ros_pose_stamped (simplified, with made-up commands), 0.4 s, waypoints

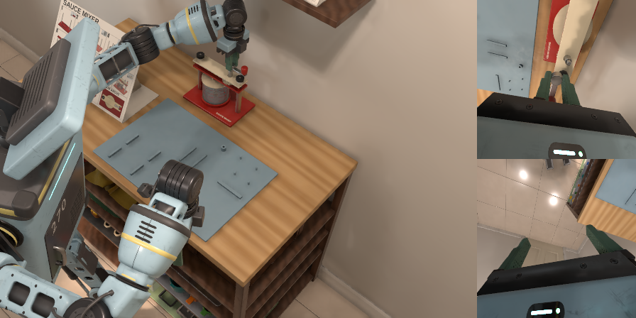R 418 -112 398, 0 0 -100, 0 100 0, 110. L 410 667 240, 0 -1 -100, 51 86 -1, 21. Base. Camera 582 -729 1450, -6 63 -77, 99 15 5
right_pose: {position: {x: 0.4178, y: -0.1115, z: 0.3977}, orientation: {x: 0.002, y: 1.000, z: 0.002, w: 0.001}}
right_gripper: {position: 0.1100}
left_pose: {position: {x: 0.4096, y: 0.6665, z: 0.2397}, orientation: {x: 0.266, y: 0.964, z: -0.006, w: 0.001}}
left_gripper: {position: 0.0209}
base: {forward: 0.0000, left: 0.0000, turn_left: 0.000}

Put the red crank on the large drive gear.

right_pose: {position: {x: 0.4176, y: -0.1117, z: 0.3976}, orientation: {x: 0.002, y: 1.000, z: 0.001, w: 0.000}}
left_pose: {position: {x: 0.4132, y: 0.6888, z: 0.2295}, orientation: {x: 0.262, y: 0.965, z: 0.003, w: -0.001}}
left_gripper: {position: 0.0000}
base: {forward: -0.0007, left: 0.0004, turn_left: 0.000}
